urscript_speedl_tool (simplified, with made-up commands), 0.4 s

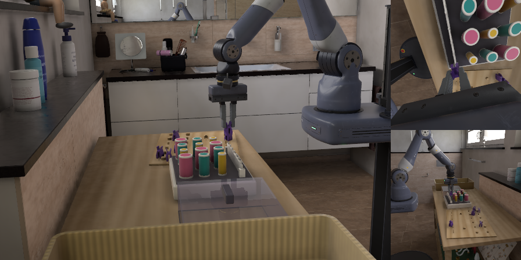R 92 320 1431, 0 100 1, -97 0 -22, 17. Base. Camera 1256, -1 23 97, 100 3 0

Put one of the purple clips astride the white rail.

speedl(in_tool([0.225, 0.029, 0.000, 0.00, 0.00, 0.15]), a=5)
rq_move(227)
set_base([0.000, 0.000, 0.000])
